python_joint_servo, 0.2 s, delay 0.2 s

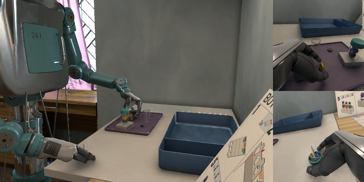R joints 9 45 -51 83 34 8 71, 406 -189 13, 17 80 -58, 98 -21 0, 36, tips 15 12 124, 15 81 126, 6 44 75. L joints -2 23 -1 84 76 -45 -12, 419 230 31, 2 -71 -71, -100 -3 0, 20, tips 15 -22 124, 16 -71 126, 6 -43 75. Torso joints 400. Base. Camera 754 -732 326, -30 94 -17, 95 30 0
right.servo_j([0.152, 0.779, -0.893, 1.444, 0.596, 0.133, 1.238])
right.gripper.move(0.036)
right.move_thumb(0.015, 0.012, 0.124)
right.move_index(0.015, 0.081, 0.126)
right.move_middle(0.006, 0.044, 0.075)
left.servo_j([-0.038, 0.395, -0.012, 1.465, 1.320, -0.793, -0.204])
left.gripper.move(0.020)
left.move_thumb(0.015, -0.022, 0.124)
left.move_index(0.016, -0.071, 0.126)
left.move_middle(0.006, -0.043, 0.075)
torso.move(0.400)
base.move(0.000, 0.000, 0.000)

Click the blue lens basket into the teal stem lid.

right.gripper.move(0.023)
right.move_thumb(0.016, 0.025, 0.123)
right.move_index(0.016, 0.069, 0.124)
right.move_middle(0.006, 0.044, 0.073)
left.gripper.move(0.010)
left.move_thumb(0.015, -0.030, 0.124)
left.move_index(0.016, -0.063, 0.126)
